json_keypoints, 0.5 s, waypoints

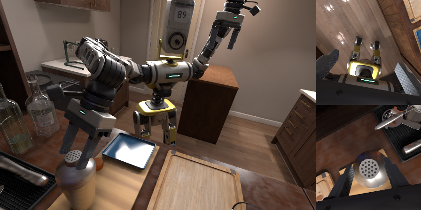R 513 -549 1174, 24 -47 -85, -89 -46 0, 58. L 338 50 1403, 0 0 -100, 0 -100 0, 110. Base. Camera 806 -524 1465, -74 46 -48, 47 87 11
{"right": {"points": [483.7, -492.7, 1275.3, 547.2, -531.7, 1173.4, 478.1, -567.2, 1173.6]}, "left": {"points": [337.8, 50.1, 1523.5, 338.0, -15.1, 1403.6, 337.8, 114.9, 1403.4]}, "base": [0.0, 0.0, 0.000]}

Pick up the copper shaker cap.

{"right": {"points": [425.5, -464.0, 1266.9, 492.2, -497.8, 1165.3, 426.2, -538.8, 1165.4]}, "left": {"points": [337.7, 49.8, 1523.1, 337.9, -15.3, 1403.2, 337.8, 114.7, 1403.0]}, "base": [-0.2, 0.0, 0.000]}
